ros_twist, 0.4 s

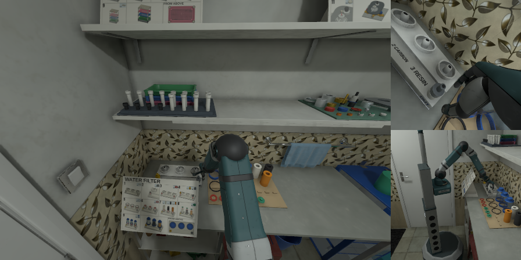R 622 -68 106, 0 0 -100, 99 -15 0, 30, tips 15 16 124, 15 78 125, 7 44 74. Base. Camera 27 149 847, 83 -23 -50, -27 -96 0

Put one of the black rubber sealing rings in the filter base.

twist: {linear: {x: -0.117, y: -0.175, z: 0.016}, angular: {x: 0.01, y: 0.01, z: -0.37}}
gripper: {position: 0.067}
thumb: {thumb_x: 0.000, thumb_y: -0.038, thumb_z: 0.000}
index: {index_x: 0.001, index_y: 0.041, index_z: 0.000}
middle: {middle_x: 0.000, middle_y: 0.000, middle_z: 0.000}
cmd_vel: {linear: {x: 0.000, y: 0.000}, angular: {z: 0.000}}
